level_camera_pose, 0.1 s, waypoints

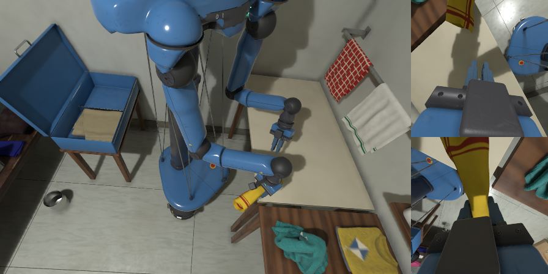R 328 838 327, 0 100 0, 57 0 -82, 38. L 425 805 527, -6 91 -41, -70 26 67, 14. Base. Camera 1215, 8 81 58, 99 -10 0
R582709332500600500557500418038 L606701382494591459430526567014 B500500500

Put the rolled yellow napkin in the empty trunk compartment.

R582710332500600501557501418034 L606702382494591459430526567014 B499500497
